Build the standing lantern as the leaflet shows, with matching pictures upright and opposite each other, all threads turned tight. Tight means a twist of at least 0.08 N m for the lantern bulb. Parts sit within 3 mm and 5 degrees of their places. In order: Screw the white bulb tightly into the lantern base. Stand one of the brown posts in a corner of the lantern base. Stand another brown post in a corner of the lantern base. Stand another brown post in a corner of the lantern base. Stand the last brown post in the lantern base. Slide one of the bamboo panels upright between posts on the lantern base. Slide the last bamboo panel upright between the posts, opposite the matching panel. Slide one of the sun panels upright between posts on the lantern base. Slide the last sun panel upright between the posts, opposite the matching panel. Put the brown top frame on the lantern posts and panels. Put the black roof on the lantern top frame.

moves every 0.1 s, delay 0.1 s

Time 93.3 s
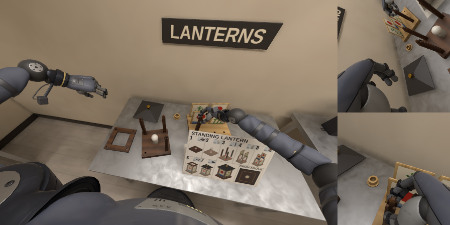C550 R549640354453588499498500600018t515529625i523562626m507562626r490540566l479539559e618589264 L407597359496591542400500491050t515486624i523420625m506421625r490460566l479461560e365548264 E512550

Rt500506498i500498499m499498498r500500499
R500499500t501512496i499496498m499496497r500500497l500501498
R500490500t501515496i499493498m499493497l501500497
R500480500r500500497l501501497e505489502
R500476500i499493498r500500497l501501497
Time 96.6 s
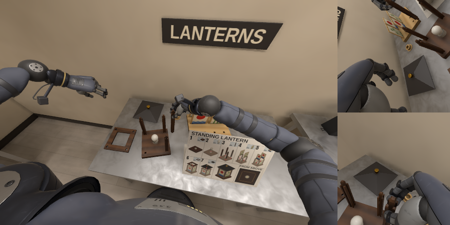C550 R499609337453588496490500599015t515531624i523561625m506561625r490541558l479538554e596587287 L407597359496591542400500491050t515486624i523420625m506421625r490460566l479461560e365548264 E512550

R453502475500498500500e465508515
R454507475500498500500e464509512
R455512475500498501500e463512508
R458520476500498501500
R462528479500497500500
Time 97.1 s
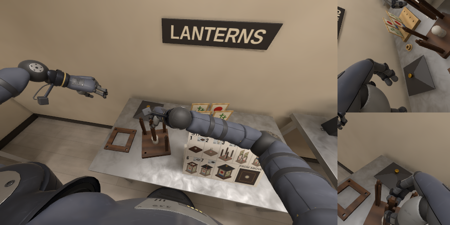C550 R474613324453588494486499599015t515531624i523561625m506561625r490541558l479538554e576594292 L407597359496591542400500491050t515486624i523420625m506421625r490460566l479461560e365548264 E512550

R470536484
R479540488500498500500
R489535493e493515491
R496526497500499501500e499509494
R500514499
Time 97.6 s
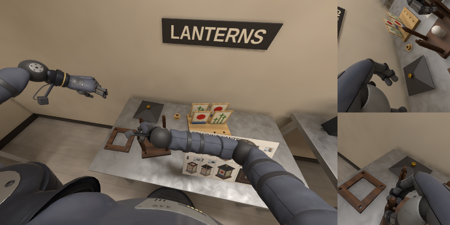C550 R462631317453588492483500599015t515531624i523561625m506561625r490541558l479538554e569602288 L407597359496591542400500491050t515486624i523420625m506421625r490460566l479461560e365548264 E512550

hold
R500500500
hold
hold
R501500500
R501501500
